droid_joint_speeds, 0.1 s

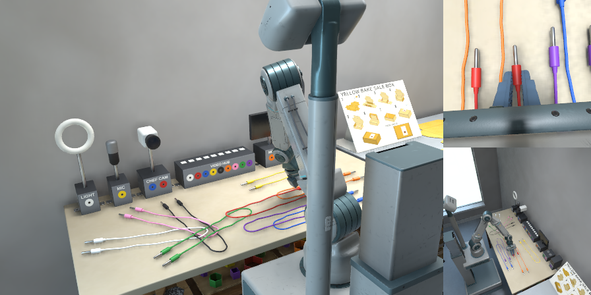R joints -12 27 -31 129 -40 23 110, 434 -208 16, 2 -50 -87, -100 -3 -1, 12. Torso joints 420. Base. Camera -633 593 703, 86 -37 -35, -41 -91 -6

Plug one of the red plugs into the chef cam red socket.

[0.01, -0.10, 0.02, -0.01, 0.02, 0.09, -0.06, 1.00, 0.001, 0.000, 0.000, 0.00]
